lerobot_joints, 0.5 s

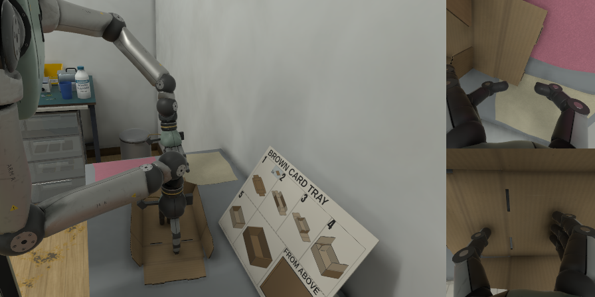R joints -7 2 -20 103 -5 -96 -58, 398 -104 19, 1 0 -100, 11 99 0, 105, tips 0 -63 145, 23 60 147, 0 60 146, -23 61 147. L joints 79 44 -118 94 -43 -2 51, 487 210 54, 3 -24 -97, -5 97 -24, 41, tips 0 31 130, 23 -103 129, 0 -27 130, -23 -102 130. Torso joints 856. Base. Camera 202 -793 670, 39 80 -45, 91 -41 8
{"right_j1.pos": -6.6, "right_j2.pos": 1.7, "right_j3.pos": -19.8, "right_j4.pos": 103.3, "right_j5.pos": -5.3, "right_j6.pos": -95.9, "right_j7.pos": -58.4, "right_grip.pos": 83, "right_thumb_x.pos": 0.0, "right_thumb_y.pos": -62.6, "right_thumb_z.pos": 145.5, "right_index_x.pos": 23.0, "right_index_y.pos": 60.2, "right_index_z.pos": 146.5, "right_middle_x.pos": 0.0, "right_middle_y.pos": 60.3, "right_middle_z.pos": 146.4, "right_ring_x.pos": -23.0, "right_ring_y.pos": 60.8, "right_ring_z.pos": 146.6, "left_j1.pos": 78.5, "left_j2.pos": 44.0, "left_j3.pos": -118.4, "left_j4.pos": 94.0, "left_j5.pos": -42.6, "left_j6.pos": -2.4, "left_j7.pos": 50.6, "left_grip.pos": 32, "left_thumb_x.pos": 0.0, "left_thumb_y.pos": 31.5, "left_thumb_z.pos": 129.9, "left_index_x.pos": 23.0, "left_index_y.pos": -102.8, "left_index_z.pos": 128.9, "left_middle_x.pos": 0.0, "left_middle_y.pos": -27.0, "left_middle_z.pos": 130.2, "left_ring_x.pos": -23.0, "left_ring_y.pos": -101.8, "left_ring_z.pos": 129.6, "t1.pos": 856.1, "forward.pos": 0.0, "left.pos": 0.0, "turn_left.pos": 0.0}

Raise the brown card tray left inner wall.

{"right_j1.pos": -7.0, "right_j2.pos": 2.7, "right_j3.pos": -20.8, "right_j4.pos": 101.4, "right_j5.pos": -5.4, "right_j6.pos": -93.4, "right_j7.pos": -57.9, "right_grip.pos": 72, "right_thumb_x.pos": 0.0, "right_thumb_y.pos": -54.6, "right_thumb_z.pos": 146.4, "right_index_x.pos": 23.0, "right_index_y.pos": 53.2, "right_index_z.pos": 148.7, "right_middle_x.pos": 0.0, "right_middle_y.pos": 60.5, "right_middle_z.pos": 146.6, "right_ring_x.pos": -23.0, "right_ring_y.pos": 60.6, "right_ring_z.pos": 147.2, "left_j1.pos": 79.4, "left_j2.pos": 36.5, "left_j3.pos": -124.0, "left_j4.pos": 90.2, "left_j5.pos": -45.2, "left_j6.pos": -4.4, "left_j7.pos": 42.7, "left_grip.pos": 32, "left_thumb_x.pos": 0.0, "left_thumb_y.pos": 29.3, "left_thumb_z.pos": 128.8, "left_index_x.pos": 23.0, "left_index_y.pos": -102.6, "left_index_z.pos": 128.7, "left_middle_x.pos": 0.0, "left_middle_y.pos": -27.9, "left_middle_z.pos": 130.4, "left_ring_x.pos": -23.0, "left_ring_y.pos": -102.9, "left_ring_z.pos": 129.7, "t1.pos": 853.9, "forward.pos": 0.0, "left.pos": 0.0, "turn_left.pos": 0.0}
